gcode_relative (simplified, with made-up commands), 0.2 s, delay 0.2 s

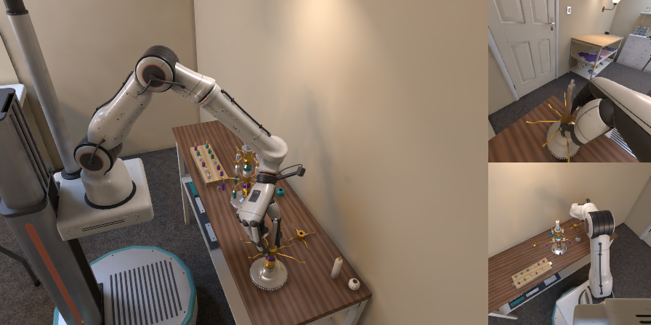R 500 -389 137, 19 -43 -88, -92 -40 0, 11, tips 22 44 176, 23 89 178, 9 64 89, -15 61 79, -31 60 72. Base. Camera 170 -952 945, 30 74 -60, 93 -36 3

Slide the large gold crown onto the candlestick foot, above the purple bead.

G91 G1 X0.2 Y-0.3 Z-0.2 A0.0 B0.0 C0.0 S14.1
M100 (thumb) 0.9 -2.7 0.2
M100 (index) -0.3 3.6 0.3
